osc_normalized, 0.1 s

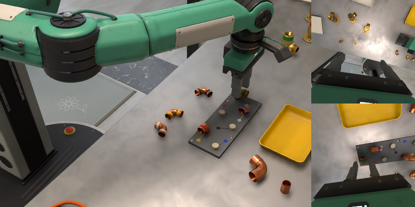R 668 127 44, 0 0 -100, -8 -100 0, 33. L 603 374 245, 0 0 -100, 0 -100 0, 110. Camera 904 -583 688, -41 60 -69, 85 52 -5

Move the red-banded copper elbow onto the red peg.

[-0.007, -0.042, 0.058, -0.001, 0.001, 0.119, 0.40, 0.000, 0.000, 0.000, 0.000, 0.000, 0.000, -1.00]
